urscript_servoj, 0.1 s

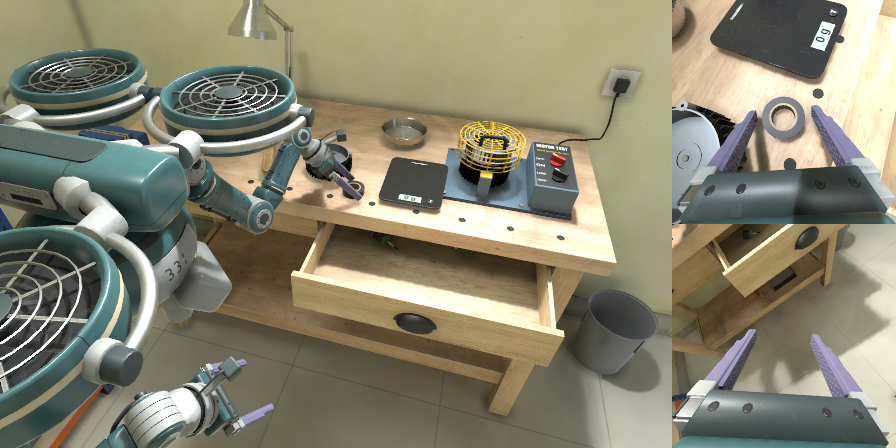R joints 15 50 -23 134 -104 73 4, 273 -73 188, 18 67 -72, 78 -54 -32, 80. L joints 20 23 65 103 16 -99 146, 288 557 181, 57 30 -77, 47 -88 0, 80. Torso joints 528. Camera 526 -406 905, -22 72 -66, 96 29 0
servoj([0.2674, 0.8659, -0.4080, 2.3425, -1.8237, 1.2725, 0.0750]) # right
rq_move(0) # right
servoj([0.3513, 0.3938, 1.1297, 1.7910, 0.2836, -1.7360, 2.5491]) # left
rq_move(0) # left
set_torso([0.528])

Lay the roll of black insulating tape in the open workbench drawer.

servoj([0.3480, 0.3874, 1.1311, 1.7912, 0.2824, -1.7277, 2.5466]) # left
